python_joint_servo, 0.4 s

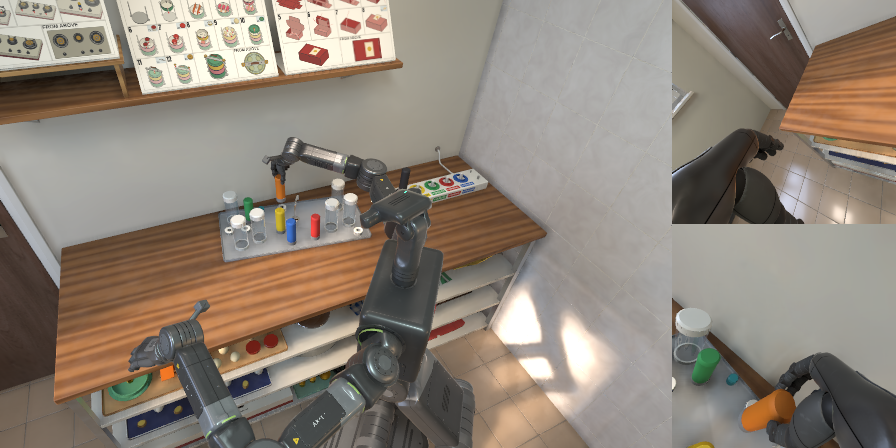R joints 97 59 -87 64 61 -72 49, 597 -545 1047, 1 0 -100, 75 -66 1, 31, tips 15 22 124, 24 69 126, 6 69 125, -10 41 58, -22 41 52. L joints 119 66 -103 103 81 -70 39, 510 339 1109, 0 0 -100, -100 0 0, 96, tips 15 12 123, 21 -106 124, 4 -106 125, -13 -107 122, -28 -104 102. Torso joints 304. Base. Camera -9 707 2064, 20 -71 -68, -95 -31 4
right.servo_j([1.687, 1.025, -1.510, 1.113, 1.073, -1.256, 0.850])
right.gripper.move(0.031)
right.move_thumb(0.015, 0.022, 0.124)
right.move_index(0.024, 0.069, 0.126)
right.move_middle(0.006, 0.069, 0.125)
right.move_ring(-0.010, 0.041, 0.058)
right.move_little(-0.022, 0.041, 0.052)
left.servo_j([2.084, 1.159, -1.795, 1.795, 1.416, -1.223, 0.672])
left.gripper.move(0.096)
left.move_thumb(0.015, 0.012, 0.123)
left.move_index(0.021, -0.106, 0.124)
left.move_middle(0.004, -0.106, 0.125)
left.move_ring(-0.013, -0.107, 0.122)
left.move_little(-0.028, -0.104, 0.102)
torso.move(0.304)
base.move(0.000, 0.000, 0.000)

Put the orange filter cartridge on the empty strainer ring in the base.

right.servo_j([1.813, 1.306, -1.478, 1.320, 1.133, -1.378, 0.707])
right.gripper.move(0.017)
right.move_thumb(0.018, 0.044, 0.118)
right.move_index(0.022, 0.057, 0.122)
right.move_middle(0.006, 0.061, 0.122)
right.move_ring(-0.010, 0.042, 0.056)
right.move_little(-0.021, 0.041, 0.051)
left.servo_j([2.081, 1.156, -1.796, 1.793, 1.414, -1.220, 0.672])
